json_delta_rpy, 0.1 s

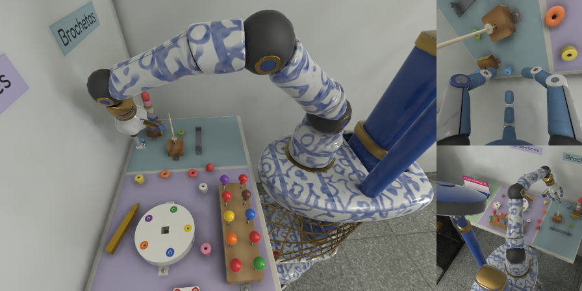R 614 -61 127, 3 -43 -90, 79 56 -24, 50, tips 0 -33 147, 29 16 147, -29 17 147. Base. Camera 398 449 576, -5 -70 -71, -100 6 0

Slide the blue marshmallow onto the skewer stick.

{"arm": {"position": {"x": 3.9, "y": -4.5, "z": -3.8}, "rotation": {"roll": 2.2, "pitch": -1.2, "yaw": -2.7}}}
